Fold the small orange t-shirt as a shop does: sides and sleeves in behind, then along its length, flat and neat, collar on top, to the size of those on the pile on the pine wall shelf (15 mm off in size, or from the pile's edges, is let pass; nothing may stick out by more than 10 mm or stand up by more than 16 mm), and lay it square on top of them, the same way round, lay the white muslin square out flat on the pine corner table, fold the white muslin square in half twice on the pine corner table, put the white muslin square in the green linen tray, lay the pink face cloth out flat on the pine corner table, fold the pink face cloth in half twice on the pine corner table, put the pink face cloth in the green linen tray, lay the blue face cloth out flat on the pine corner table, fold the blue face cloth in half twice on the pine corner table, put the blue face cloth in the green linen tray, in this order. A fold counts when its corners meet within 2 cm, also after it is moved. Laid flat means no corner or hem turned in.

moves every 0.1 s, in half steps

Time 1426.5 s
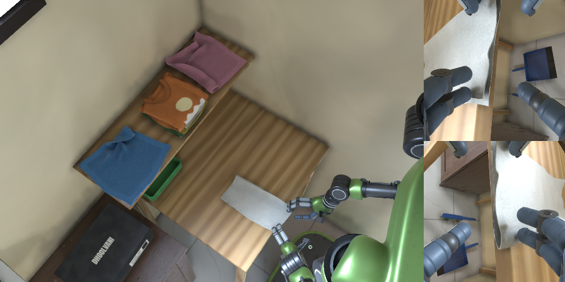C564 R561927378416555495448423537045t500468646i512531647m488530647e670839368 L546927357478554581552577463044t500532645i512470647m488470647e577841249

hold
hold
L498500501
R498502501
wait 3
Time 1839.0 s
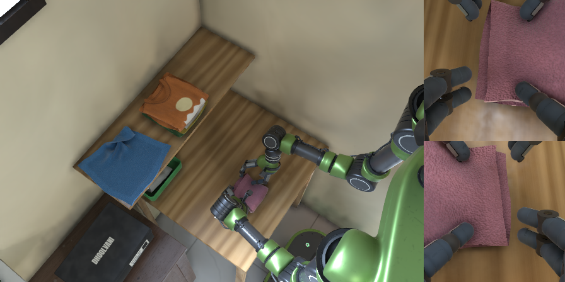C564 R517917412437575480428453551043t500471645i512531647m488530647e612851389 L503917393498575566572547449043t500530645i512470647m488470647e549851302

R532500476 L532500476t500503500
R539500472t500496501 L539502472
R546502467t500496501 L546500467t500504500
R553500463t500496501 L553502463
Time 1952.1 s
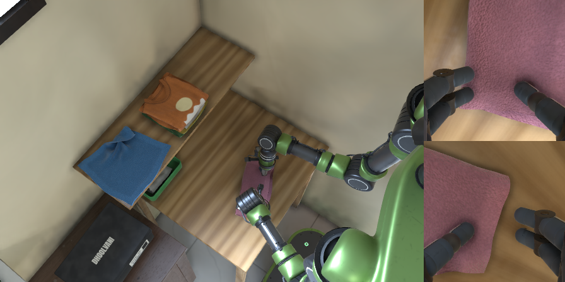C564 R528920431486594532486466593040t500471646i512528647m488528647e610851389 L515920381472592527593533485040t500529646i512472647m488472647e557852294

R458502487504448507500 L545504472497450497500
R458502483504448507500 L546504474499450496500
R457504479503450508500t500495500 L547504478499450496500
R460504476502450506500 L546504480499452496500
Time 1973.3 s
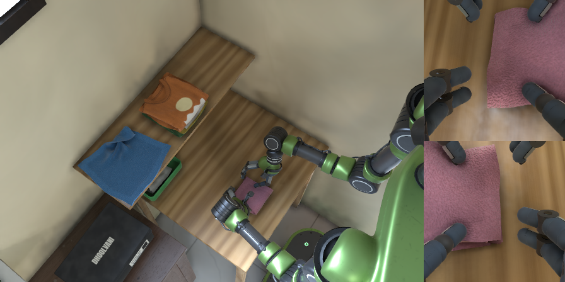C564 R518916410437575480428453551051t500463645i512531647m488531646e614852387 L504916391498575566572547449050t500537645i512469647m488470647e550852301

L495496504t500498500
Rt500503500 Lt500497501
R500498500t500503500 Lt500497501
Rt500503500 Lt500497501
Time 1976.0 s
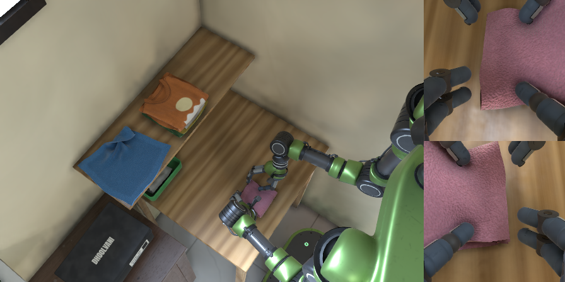C564 R524917404437575480428453551043t500471645i512531647m488531646e621852383 L512918386498575566572547449043t500530645i512469647m488470647e556852294

R568500452 L566500452t500505501
R568502452t500495501 L568502452
R566502452t500495501 L567502454
R561502456t500494501 L561502456t500505501
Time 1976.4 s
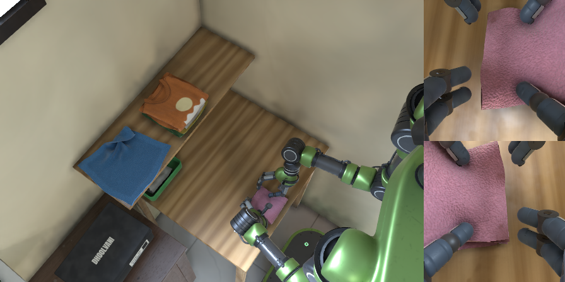C564 R533917398437575480428453551044t500470645i512531647m488531646e632852378 L520917380498575566572547449044t500530645i512469647m488470647e563852285

R555502462 L552500461
R546502467 L546500467
R536502475 L535502473
R529502480 L529502480t500505500
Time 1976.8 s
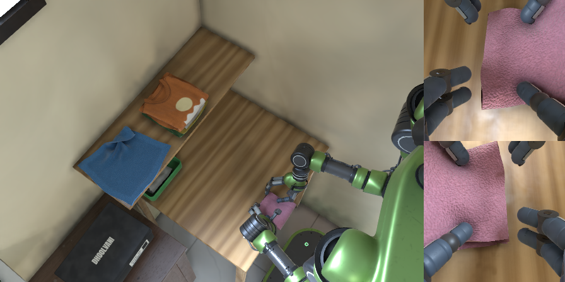C564 R542917392437575480428453551045t500469646i512531647m488531646e639850374 L529917374498575566572547449045t500531646i512469647m488470647e568850279

Rt500494500
R512500492 L512500492
R506490494 L507490496
R505478496 L503478497
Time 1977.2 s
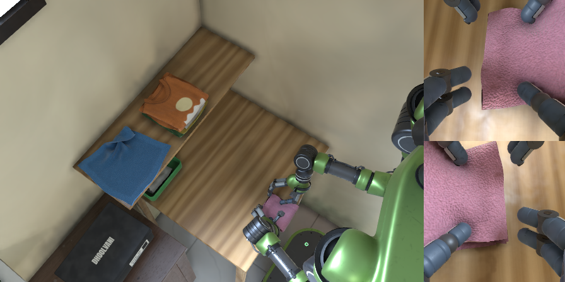C564 R544917391437575480428453551046t500467645i512531647m488531646e642849373 L531917373498575566572547449046t500532645i512469647m488470647e569850277

R503468497 L501468497
R502462499 L502462499
R500470500t500500501 L500470500t500499500
Rt500503500 L502482499t500497500
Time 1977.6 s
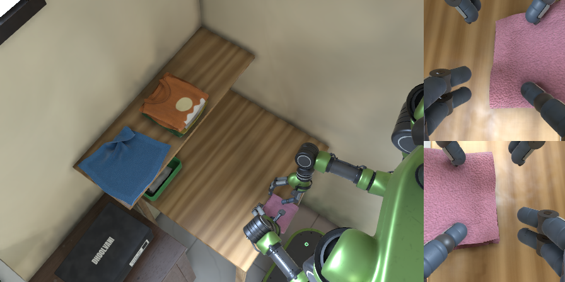C564 R544912391437575480428453551050t500464646i512531647m488531646e643849372 L531912372498575566572547449049t500536646i512469647m488470647e570850276

Rt500504500 Lt500496500
Rt500504499
hold
hold
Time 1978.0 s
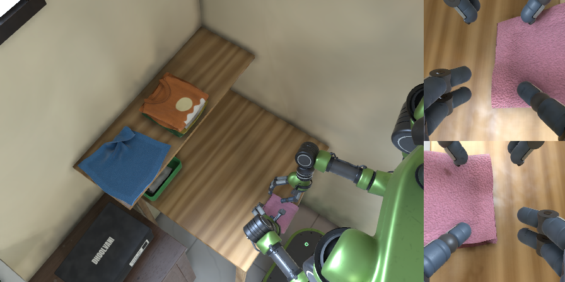C564 R544911391437575480428453551046t500468645i512531647m488531646e643849372 L531911372498575566572547449045t500532646i512469647m488470647e570850276

R514494491504500505500t500496500i500504500m500505500 L513494489504500505500t500504500i500496500m500496500
R526490483508500510500t500493500i500507500m500507500 L525490481508500510500t500507500i500493500m500492500
R538486474509500514500m500507500 L535486473509500514500m500493500
R543484471510500516500 L540484469511500515500
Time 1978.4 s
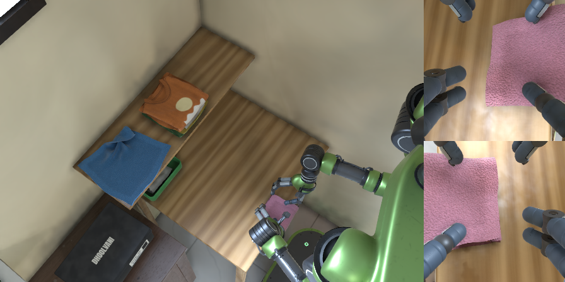C564 R547910388433572482430448549057t500462645i512537647m488537646e648848370 L534910370494573569570552451057t500538646i512463647m488463647e572848271

R543486471511500515500 L542486469511500515500
R542490473511500515500 L540490469511500515500
R540496474509500514500 L539496472511500513500
R540502474509500514500 L537502473508500512500
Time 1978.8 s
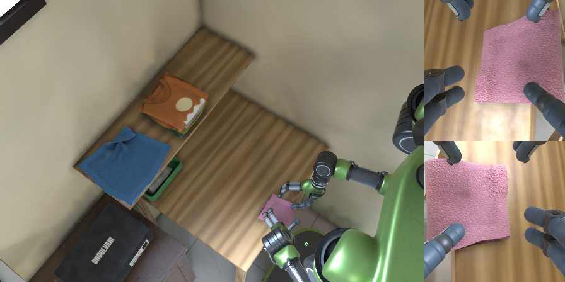C564 R554908384428568486435440546059t500461645i512538647m488538646e659843367 L541909365489568573565560454059t500539646i512462647m488462647e576844260

R538508474508500512500 L537508473508500512500
R538512474508500512500 L537512473508500512500
R536518475508500510500 L536518475508500512500
R533522478508500510500 L532522476508500510500
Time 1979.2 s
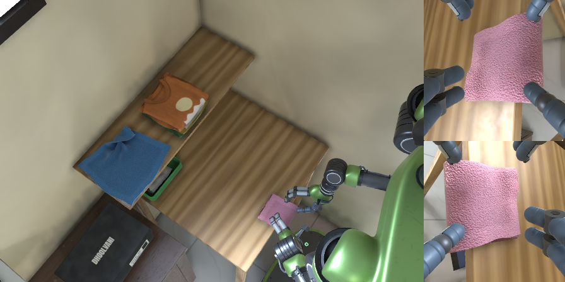C564 R559910380424564489439434543059t500461645i512538647m488538646e668838366 L546910361484564575561566457059t500539646i512462647m488462647e574840251

R526528483508500512500 L525528481508502510500
R521534487508500512500 L520534485508502512500
R516540490508500512500 L514538491510500511500
R510540492508500512500 L510540492508500512500
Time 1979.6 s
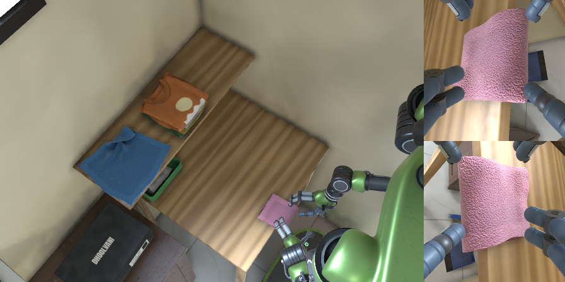C564 R562915378420560491442429541059t500461645i512538647m488538646e673835368 L549915359481560578557571459059t500539646i512462647m488462647e569838245

R505538496508500510500 L505538496508500510500
R502536499505500509500 L502534499507500508500
R499532503504500507500 L499532503504500507500
R495528504504500505500 L497528503504500505500
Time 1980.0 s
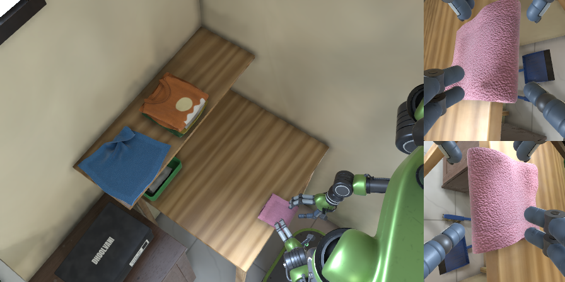C564 R563921378417555493447424538059t500461645i512538647m488538646e673835371 L549921359478555580553576462059t500539646i512462647m488462647e565838245

L497520503
R496510501
L498504501
hold
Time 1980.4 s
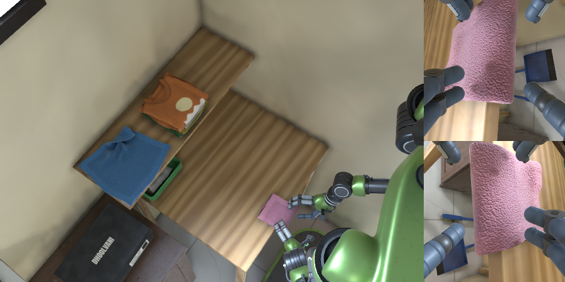C564 R562923378416555494447424537059t500461645i512538647m488538646e672836372 L549923359478555581553577463059t500539646i512462647m488462647e565839246

hold
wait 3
R499500503 L499500503
hold
hold
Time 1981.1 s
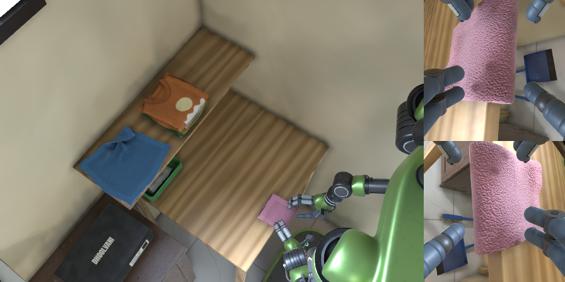C564 R562923379417555494447424537059t500461645i512538647m488538646e672836371 L549923360478555581553577463059t500539646i512462647m488462647e565839246

L498500501
hold
hold
hold
R498504501501500502500 L498502501501500502500
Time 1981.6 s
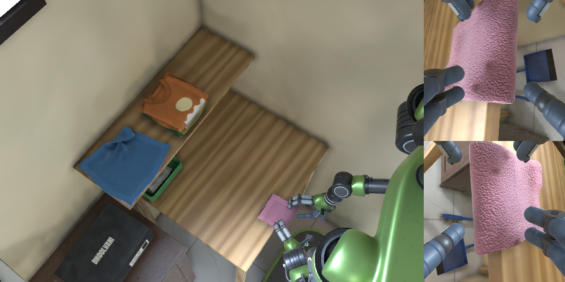C564 R562923379416555494447424537059t500461645i512538647m488538646e672836371 L549923360478555581553577463059t500539646i512462647m488462647e565839246

R496506501503500503500 L497506503503500503500
R495508504504500505500 L495508504504500505500
R493508504504500507500 L493508504504500507500
R488506508505500509500 L488504508505500509500
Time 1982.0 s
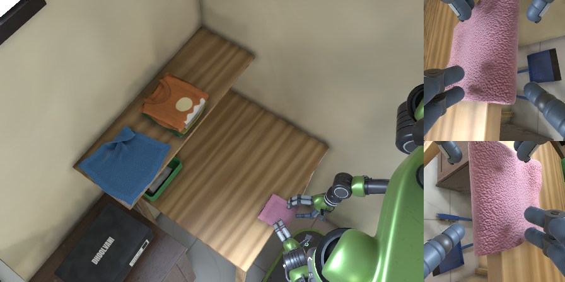C564 R561924379415552495449421536059t500461645i512538647m488538646e672837372 L548924360476552582550579464059t500539646i512462647m488462647e565839246

R483502512508500510500 L483502512506500511500
R478498516508500512500 L478498516508500512500
R477496518508500512500 L476496517508500512500
R482488515508500510500 L481490513508500510500
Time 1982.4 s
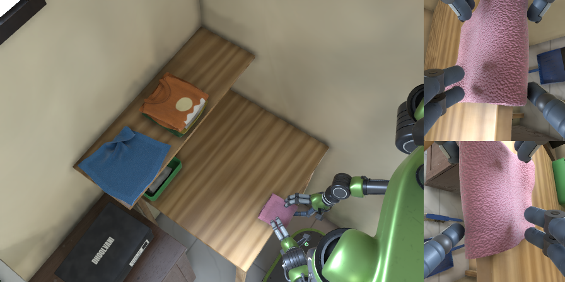C564 R558924381412547497454417532059t500461645i512538647m488538646e670837371 L545924363473547584545583468059t500539646i512462647m488462647e565840248

R488480508505502509500 L488482508507500508500
R493474504504500507500 L493476504504500507500
R496474501504500505500 L496472501504500505500
R497472503504500505500 L497472503504500505500
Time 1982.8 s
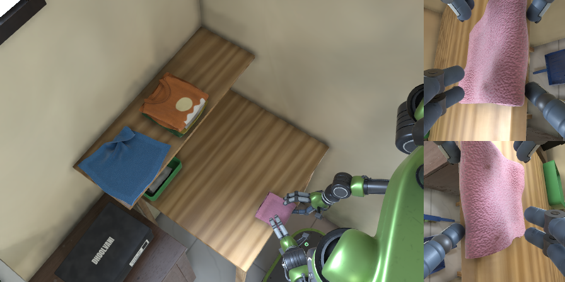C564 R557920382410544498457415530060t500461645i512538647m488538646e671837371 L543920363472544585542585470059t500539646i512462647m488462647e566840247

R497474503504500505500 L496474501504500505500
R499480503 L499480503
hold
hold
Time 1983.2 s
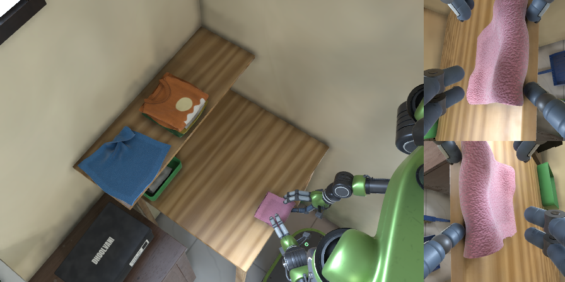C564 R556917383409542499459413529060t500461645i512538647m488538646e673836371 L543917364471542586541587471059t500539646i512462647m488462647e565839246

hold
hold
R500502500t500504500i500496500m500496500 L499502498t500496500i500504500m500504500
R501504497t500505500i500495500m500495500 L501504497t500495500i500505500m500505500
R501506497i500495500 L501506497t500495500m500505500
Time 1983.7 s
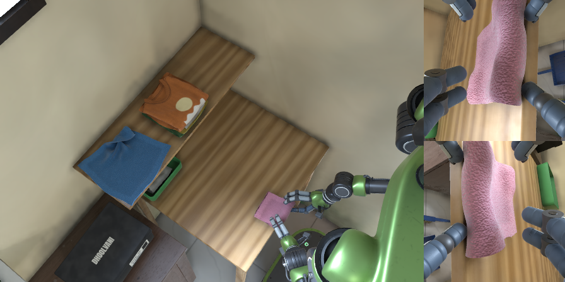C564 R557917382409542499459413529053t500464645i512535647m488535646e673836371 L543917363471542586541587471053t500535646i512465647m488466647e565839245

R503508497t500505500i500495500m500495500 L504508499t500495500i500505500m500505500
R504508499t500505500i500495500m500495500 L504508499t500495500i500505500m500505500
R504508499t500505500i500495500m500495500 L504508499t500495500i500505500m500505500
R504506499t500505500i500494500m500495500 L503506497t500494500i500505500m500505500
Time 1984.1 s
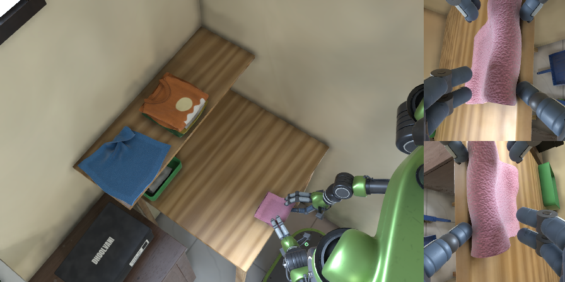C564 R557918382409542499459413529043t500470645i512529647m488530647e673836372 L544918363471542586541587471042t500530646i512471647m488471647e564839245

R503506497t500505500i500494500m500495500 L503506497t500494500i500505500m500505500
R503506497t500505500i500494500m500495500 L503506497t500494500i500505500m500505500
R503508497t500505500i500494500m500495500 L504506499t500494500i500505500m500505500
R504508499t500505500i500494500m500495500 L504508499t500494500i500505500m500505500
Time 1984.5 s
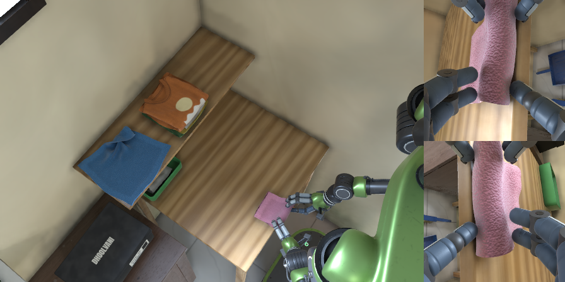C564 R558919382409542499459413529032t500475645i512523647m488525646e673836373 L544919363471542586541587471031t500524646i512475647m488476647e563839245

R504508499t500505500i500494500m500495500 L504508499t500494500i500505500m500505500
R504506499t500505500i500494500m500495500 L503508497t500494500i500505500m500505500
R503506497t500505500i500494500m500495500 L503506497t500494500i500505500m500505500
R501506497t500505500i500494500m500495500 L503506497t500494500i500505500m500505500
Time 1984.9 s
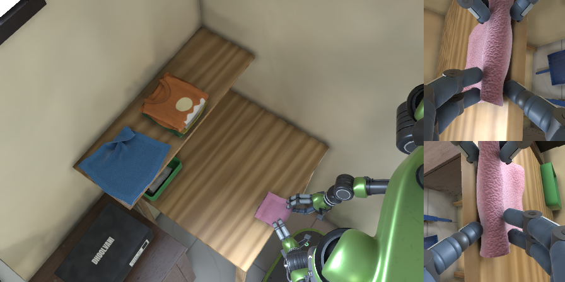C564 R558921381409542499459413529021t500480646i512517647m488519647e673836373 L545921362471542586541587471019t500517646i512481647m488481647e562839245

R503508497t500505500i500494500m500495500 L504506499t500494500i500506500m500505500
Rt500506500i500493499m500495500 L504508499t500493500i500506500m500506500
R504508499i500493499m500494500 L502508499t500493499i500507499m500506500
R504508499t500501499i500493499m500494499 L501508497t500492499i500507499m500506499
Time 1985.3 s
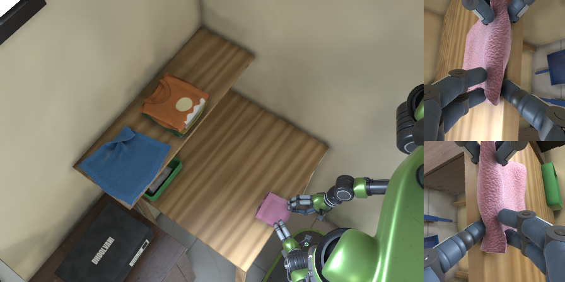C564 R559921381409542499459413529013t500484646i512512647m488515647e673836374 L545922362471542586541587471010t500512647i512484647m488485647e561839246

R504508499i500494499m500494499 L503506497t500492499i500507499m500507499
Ri500493499m500494499 Lt500497499i500507499m500507499
Ri500493500m500494500 Li500508499m500503499
Lt500492497i500506498m500505498
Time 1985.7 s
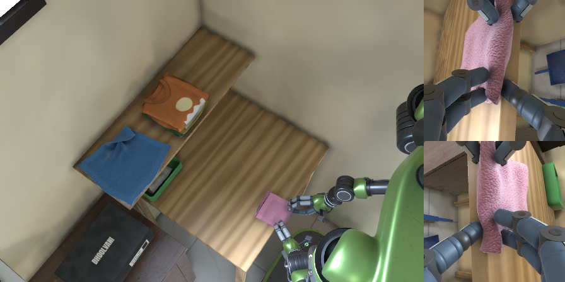C564 R559922381409542499459413529012t500481646i512508648m488511647e673836375 L546922362471542586541587471008t500512647i512486648m488487648e561839245

Rt500501500i500493499m500494500 Lt500486494i500509496m500509496
Ri500492498m500493499 Lt500482492i500512494m500512495
Ri500493498m500492499 Lt500482492i500513494m500514495
Rm500492499 Lm500513495
Rt500504499i500495498m500496498
Rt500510497i500491496m500493496
Rt500515495i500487494m500489494
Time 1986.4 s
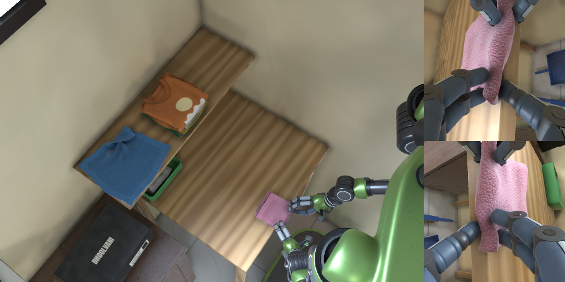C564 R559922381409542499459413529010t500479647i512505648m488508648e673836375 L546922362471542586541587471006t500510646i512486648m488487648e561839246

Rt500517494i500485493m500486494
Rt500515494
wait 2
R500500500t500511495i500489494m500490495 L498498501t500487494i500510496m500511496
R500498500t500502498i500504498m500503498 L498496501t500500497i500500498m500500498
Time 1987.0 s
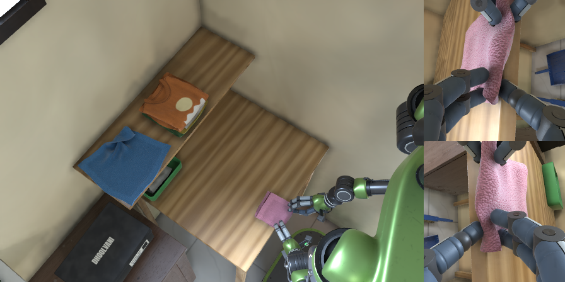C564 R559922381409542499459413529007t500482645i512505648m488508648e673836375 L546922362471542586540587471006t500510647i512486648m488487648e561839246

R500496500t500490500i500520499m500517499 L496494501t500516499i500488499m500487499
R500494500t500487501i500525499m500522499 L497492503t500521499i500484499m500483499
R498494501t500485501i500525499m500522500 L497490503t500522500i500483500m500482500
R498494501t500492500i500513499m500513499 L497490503t500512500i500490500m500490500
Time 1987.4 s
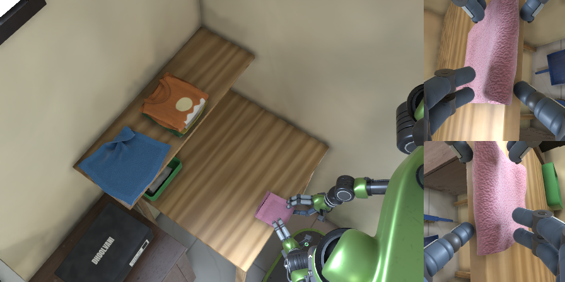C564 R559922381409542499459413529043t500469646i512529647m488529647e673836375 L545921362471542586541587471043t500531646i512471647m488471647e561839245

R498494501t500497500m500505500 L497492503t500504500i500496500m500497500
R498494501 L497492503
Ri500499500m500499500 L497492503t500499500
R499496503 L499490503
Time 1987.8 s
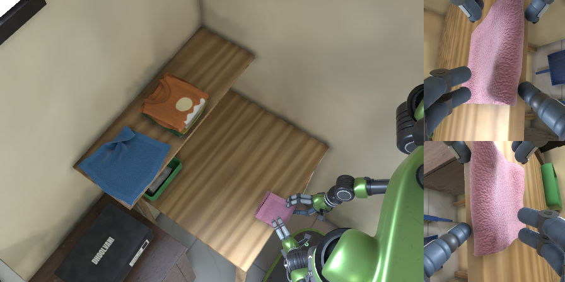C564 R559921381409542499459413529046t500468646i512531646m488531647e674836374 L545920362471542586541587471046t500532646i512469647m488469647e562839245

R499494503 L498492501
L496492501
R498494501 L496492501
R498494501 L497492503
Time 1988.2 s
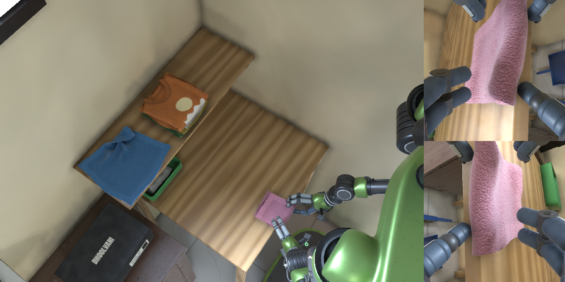C564 R559920381409542499459413529046t500468646i512530646m488531646e674836374 L544919363471542586541587471046t500532646i512469647m488469647e563839245

hold
L499496503
hold
hold
hold
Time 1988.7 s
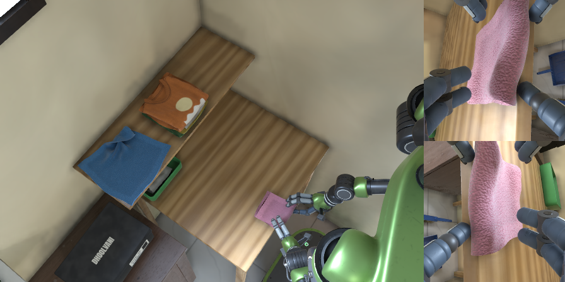C564 R558920381409542499459413529046t500468646i512530646m488531646e674836374 L544918363471542586541587471046t500532646i512469647m488469647e563839245

R503502497497500497500 L505504496497500497500
R508504493495500491500 L512508492493500492500
R512506492492500488500 L515512489492500488500
R514506491491500486500 L516514486491500486500
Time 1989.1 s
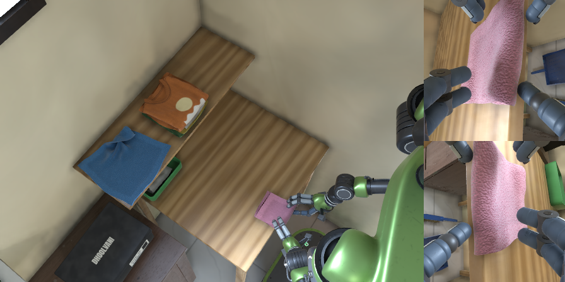C564 R560920380411546498456416531046t500468646i512530646m488531646e674836374 L546919362473546584544584468046t500532646i512469647m488469647e563839245

R514506491489500487500 L516514486491500486500
R511506490489500487500 L517512488489500485500
R508502491488500483500 L516508492487500481500
R503500490487500479500 L512504498484500478500
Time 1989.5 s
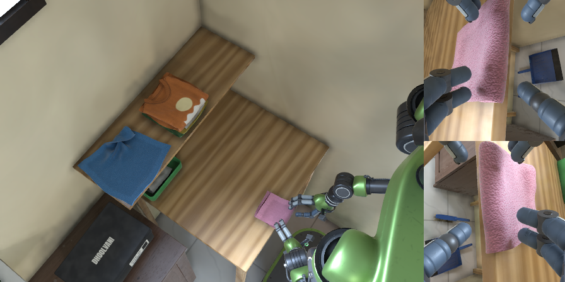C564 R562921379415553495449422536046t500468646i512530646m488531646e673836372 L548921360477553581551578464046t500532646i512469647m488469647e564839245

R499498492483500476500 L510500503483500476500
R499498492483500474500 L509498508483500476500
R498502494487500481500 L506502506487500481500
R497510497 L501510504
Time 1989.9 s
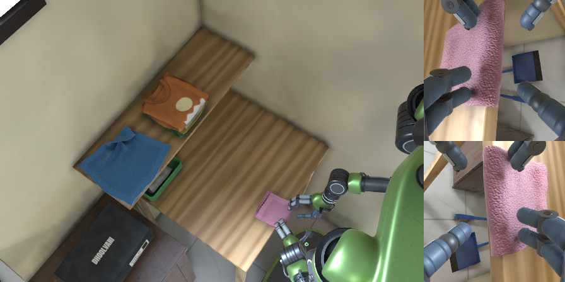C564 R562921377422562490440432542046t500468646i512530646m488531646e670838371 L550922360483562577560568458046t500532646i512469647m488469647e568840249

R497516499496500495500 L499514503
R498518501 L497516503
R495512504 L495512504
R493508504 L493508504
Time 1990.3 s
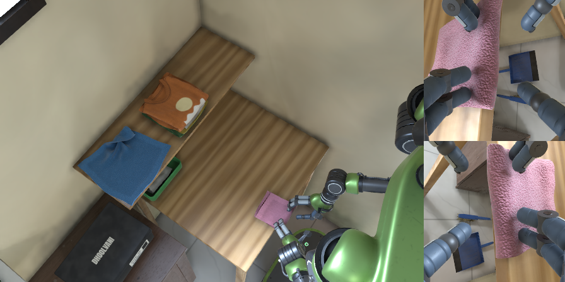C564 R561924377423563490439433543046t500468646i512530646m488531646e668839371 L549924361484563576561567457046t500532646i512469647m488469647e569841251

R491504505 L491504505
R490500508 L492502507
R490500508 L490500508
R490498508 L492498507
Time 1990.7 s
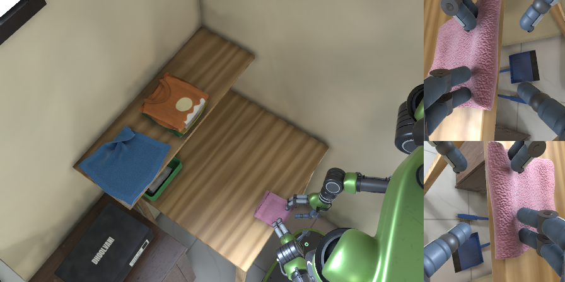C564 R560924379423563490439433543046t500468646i512530646m488531646e666840370 L548924362484563576561567457046t500532646i512469647m488470647e570842252

R493496504501500502500 L493494504501500504500
R495490504504500505500 L495490504504500505500
R498486501504500507500m500500501 L499486503504500507500
R500486500504500507500 L498486501504500507500
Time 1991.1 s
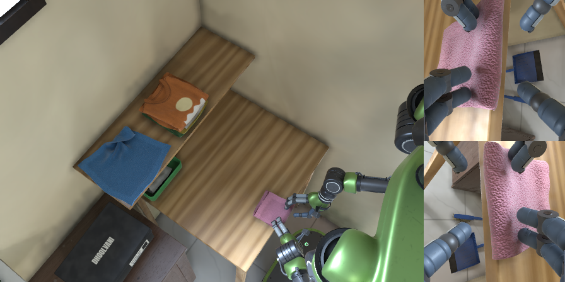C564 R559923379421561491441431542046t500468646i512530646m488531647e667839370 L547923363483561577559569458046t500532646i512469647m488470647e570842252

R500490500504500505500 L500490500504500505500
R500494500 L500494500
hold
Rm500500499 L500498500
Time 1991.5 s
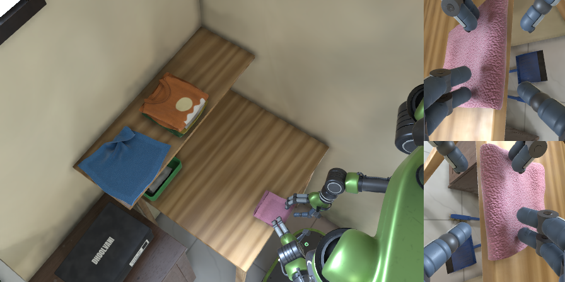C564 R559922379420560491442429541046t500468646i512530646m488531647e668839370 L547922363482560578558571459046t500532646i512469647m488470647e569841251

hold
hold
R506484504501506496500 L502498499
R512470511501512489500 L504496499
R518458515499518485500 L506494498497500499500
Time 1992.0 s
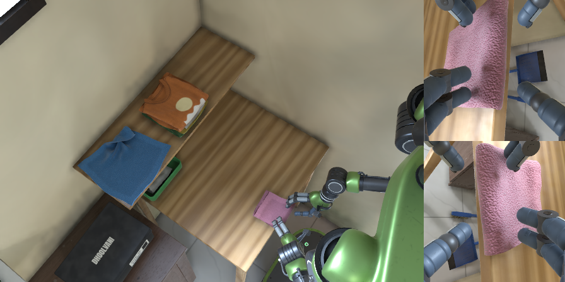C564 R560919380422562494442431543046t500468646i512530646m488531646e669838371 L548921362482560578558571459046t500532646i512469647m488470647e569841250

R520456516500520481500 L507492496
R517456518498522482500 L507492496497500497500
R509460520498524482500 L507492496
R500468523497530480500 L508492497499500496500
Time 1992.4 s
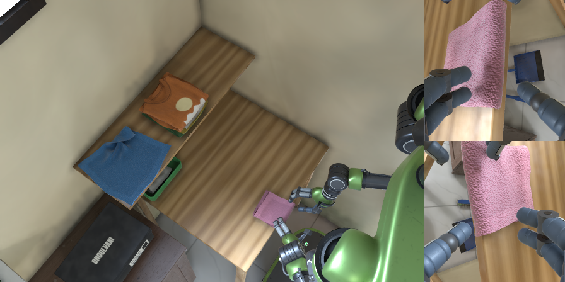C564 R562913383429570503441437551046t500468646i512530646m488531646e672837371 L549920362482561577559569458046t500532646i512469647m488470647e569841250

R489478529497536480500 L508492497
R479486532497540478500 L508492497499500496500
R470492536495544479500 L508492497
R466496537495546479500 L506492498497500497500
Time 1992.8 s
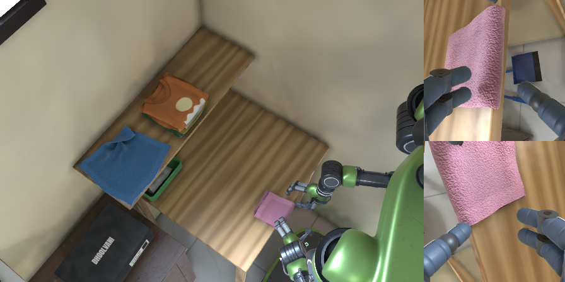C564 R559910388439578516446445564046t500468646i512530646m488531646e668839374 L550919361483562577560568458046t500532646i512469647m488470647e568840249

R464498538495546479500 L506494498
R465498539495546479500 L506496500
R465498539495546479500
R464498538493548479500 L505498502
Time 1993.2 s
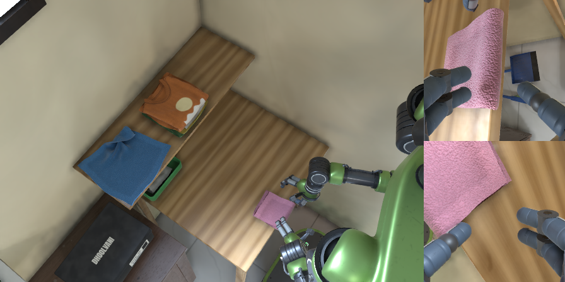C564 R554910395454585527458453578046t500468646i512530646m488531646e658845376 L551918361484563576560567457046t500532646i512469647m488470647e568840248

R465500535494546481500 L504500505
R466502531492546482500
R467502526492546484500 L504500505
R467504522491546486500 L504500505
